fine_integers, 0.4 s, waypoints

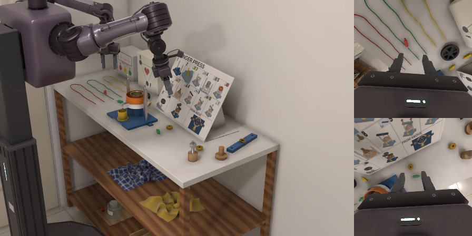R 508 -215 200, 21 -11 -97, -46 -89 0, 41. L 547 309 151, 0 0 -100, 64 -77 0, 48. Base. Camera -760 -1754 1040, 58 68 -44, 76 -65 0
50762,-21491,20011,29735,-7320,3629,4149,54729,30883,15087,29571,10600,-49,4838,0,0,0

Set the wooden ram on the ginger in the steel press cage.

51829,-35345,15711,29701,-7322,3655,4148,54711,30813,15124,29570,10600,-51,4838,-2,1,0
